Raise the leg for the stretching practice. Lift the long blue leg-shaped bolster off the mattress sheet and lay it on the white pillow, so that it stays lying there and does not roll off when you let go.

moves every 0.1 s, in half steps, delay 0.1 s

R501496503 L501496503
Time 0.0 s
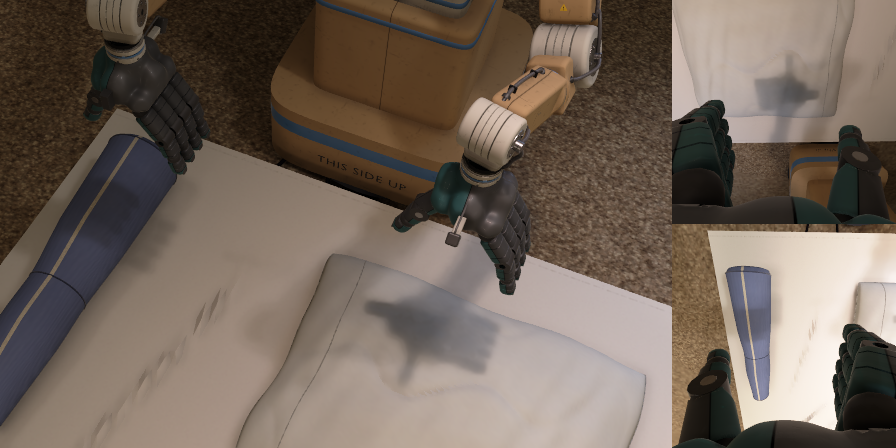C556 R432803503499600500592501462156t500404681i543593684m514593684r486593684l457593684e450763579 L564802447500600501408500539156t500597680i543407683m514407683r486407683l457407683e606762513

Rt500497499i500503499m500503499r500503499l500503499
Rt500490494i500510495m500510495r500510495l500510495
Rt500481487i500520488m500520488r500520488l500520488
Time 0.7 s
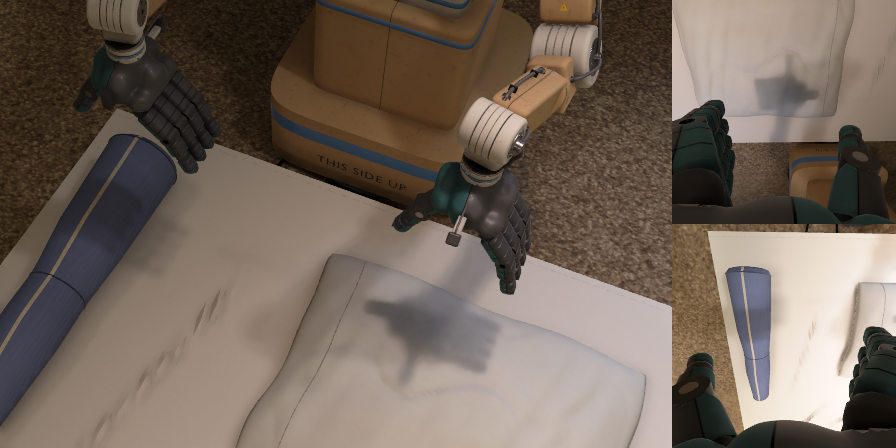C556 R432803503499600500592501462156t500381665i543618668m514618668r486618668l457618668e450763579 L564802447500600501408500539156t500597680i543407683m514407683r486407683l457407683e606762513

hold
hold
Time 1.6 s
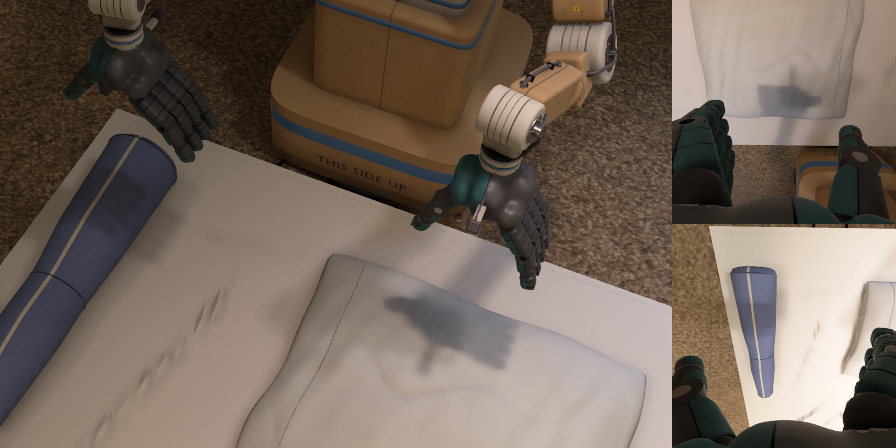C556 R427806513496600492592501462156t500377661i543621666m514621666r486621666l457621666e445767600 L576802450501599489408506540156t500597680i543407683m514407683r486407683l457407683e622767522

R457528588480500507500 L599500523476500496500
R458526587482500508500 L597498522476500496500
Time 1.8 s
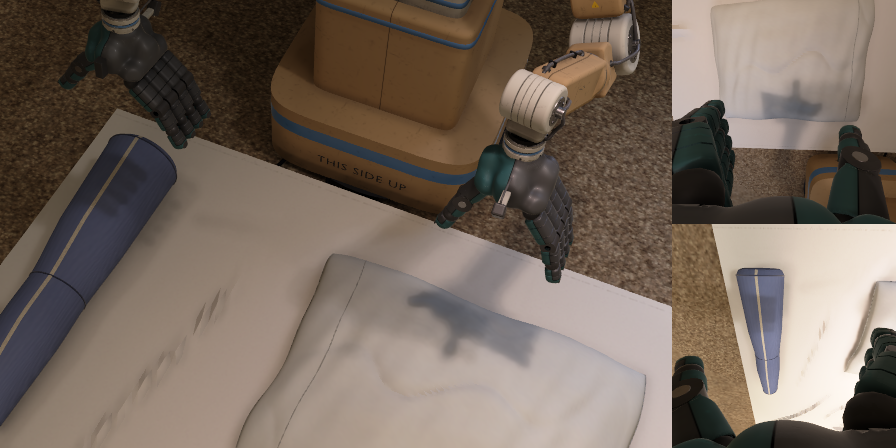C556 R422810523493598484592500462156t500377661i543621666m514621666r486621666l457621666e440766616 L587802453503598479409511540156t500597680i543407683m514407683r486407683l457407683e635767529

R463524580483500506500 L589498521477502497500
R468520569484500507500 L576500520480502496500
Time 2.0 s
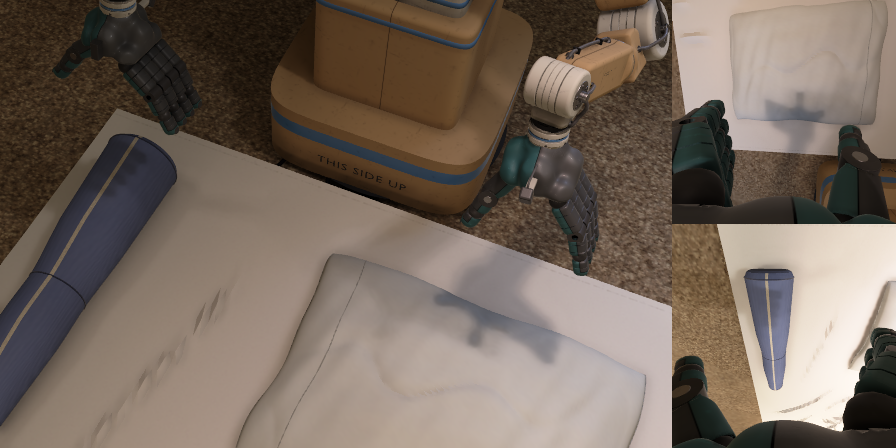C556 R418813532491597477592500462156t500377661i543621666m514621666r486621666l457621666e437762630 L597802455504595470409516539156t500597680i543407683m514407683r486407683l457407683e648764536

R477514551490500504500 L557498514484500498500
R484508534492500503500 L537498509490500498500
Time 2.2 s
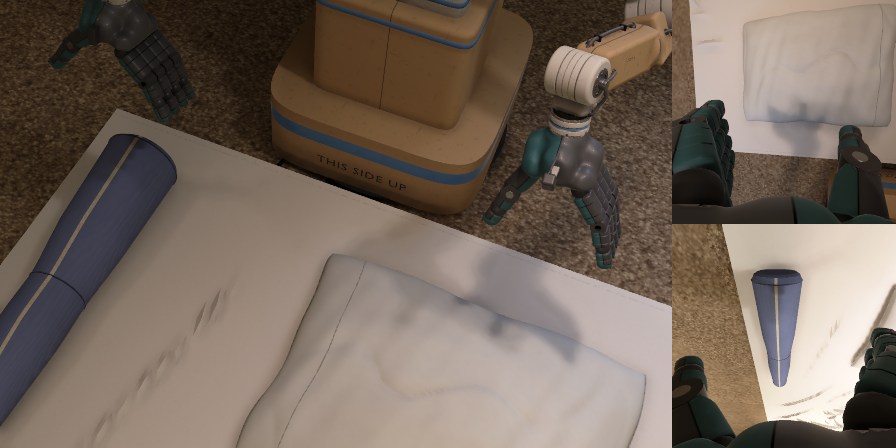C556 R414815538489595472592500462156t500377661i543621666m514621666r486621666l457621666e435758640 L605802457505593464410519538156t500597680i543407683m514407683r486407683l457407683e656760541

R491502516 L519498506
R498500506
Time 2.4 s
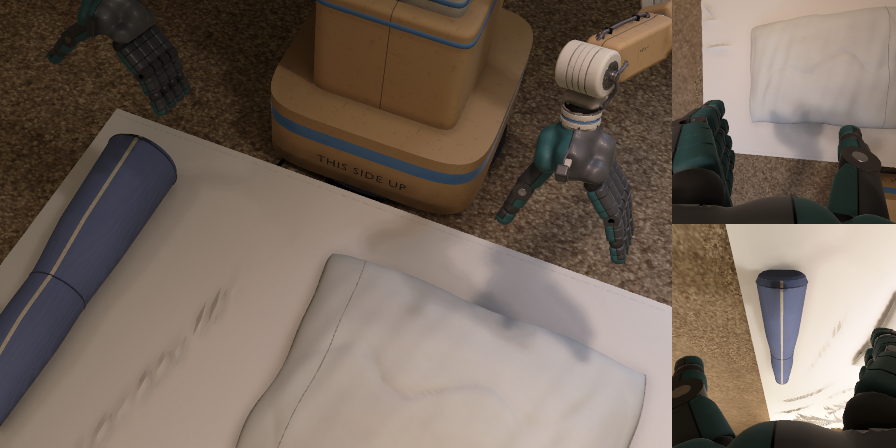C556 R413816541488595470592500462156t500377661i543621666m514621666r486621666l457621666e435756643 L608802457505592461410521537156t500597680i543407683m514407683r486407683l457407683e659759543

L500496500500500500500
L500496500
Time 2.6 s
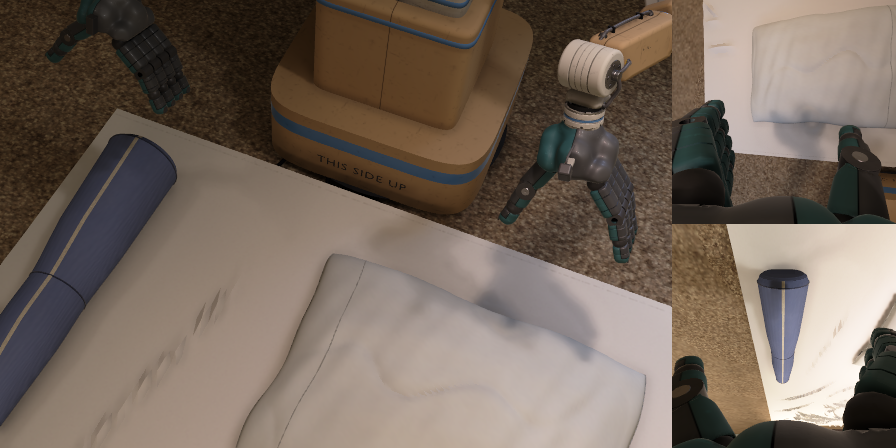C556 R413816541488595470592500462156t500377661i543621666m514621666r486621666l457621666e435756643 L608802458505592461410521537156t500597680i543407683m514407683r486407683l457407683e659759543

hold
hold
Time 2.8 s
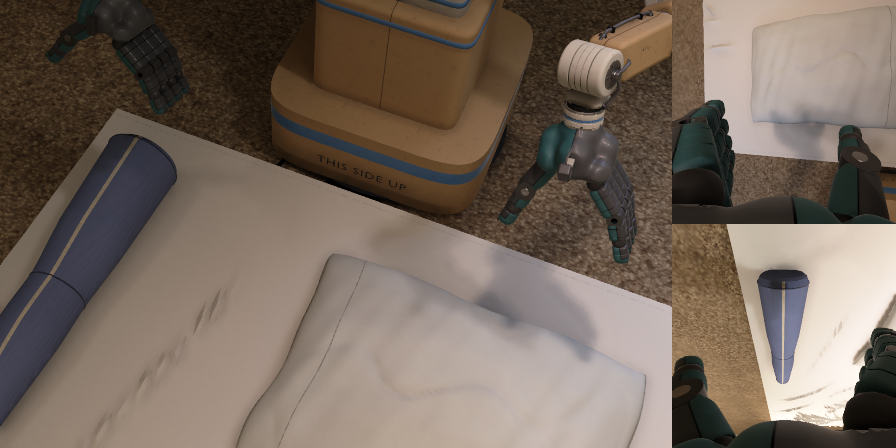C556 R413816541488595470592500462156t500377661i543621666m514621666r486621666l457621666e435757643 L608802457505592461410521538156t500597680i543407683m514407683r486407683l457407683e659759543

R499496502 L502496501
R499494502 L504494502
R501494503
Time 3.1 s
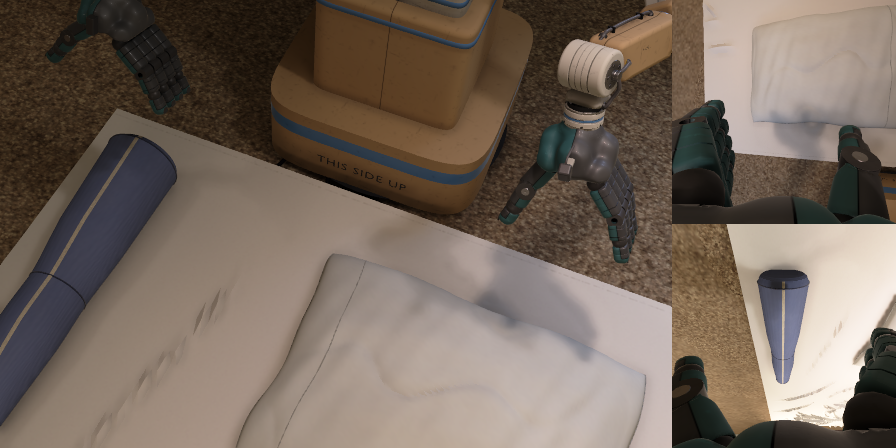C556 R413816541488595470592500462156t500377661i543621666m514621666r486621666l457621666e435756643 L608802457505592461410521538156t500597680i543407683m514407683r486407683l457407683e659758543

hold
hold
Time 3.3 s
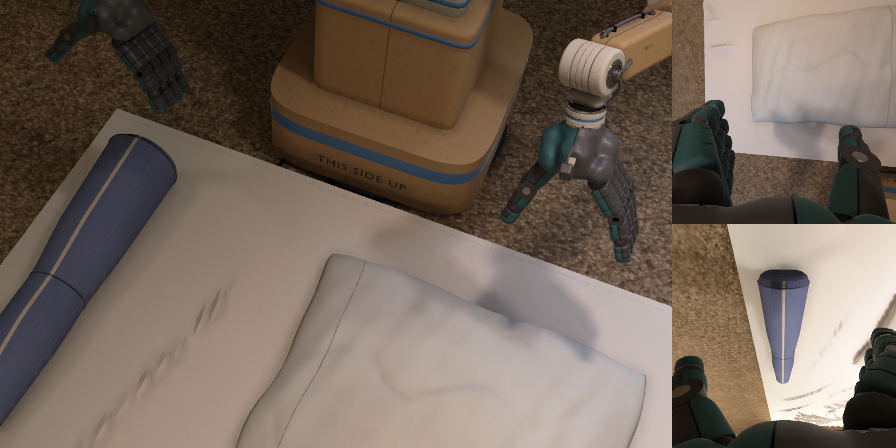C556 R413816541488595470592500462156t500377661i543621666m514621666r486621666l457621666e435756643 L608802458505592461410521538156t500597680i543407683m514407683r486407683l457407683e660758543

hold
R499500502 L499500502
R499512502e500514494 L499512502e494516498
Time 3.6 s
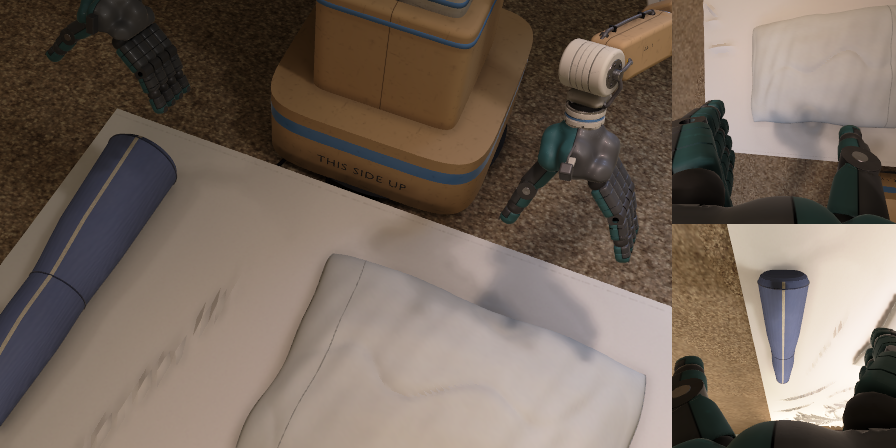C556 R413816541488595470592500462156t500377661i543621666m514621666r486621666l457621666e435756643 L608802458505592461410521538156t500597680i543407683m514407683r486407683l457407683e659758543

R501526503e496526494 L501526503e498526495
R501536503e493534495 L501538503e504534491
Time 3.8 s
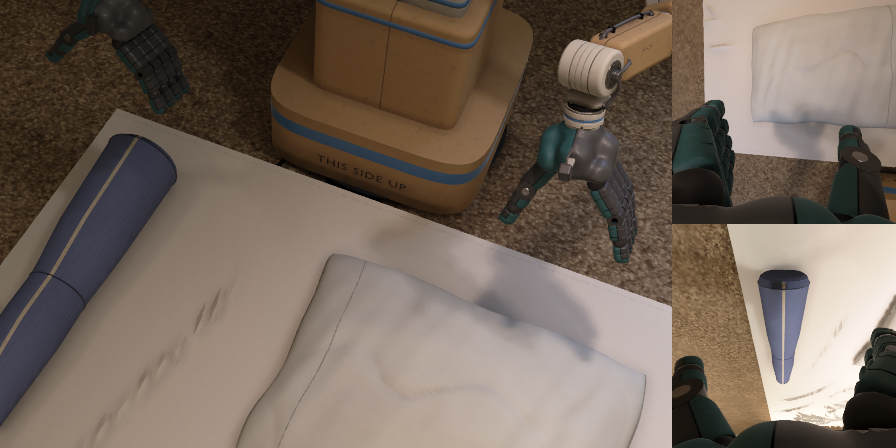C556 R413818542488595470592500462156t500377661i543621666m514621666r486621666l457621666e434759643 L608804458505592461410521538156t500597680i543407683m514407683r486407683l457407683e660761543

R501544503500500500500e493538495 L502544501500500500500e503538493
R501550503e498542495 L502550501e500542494
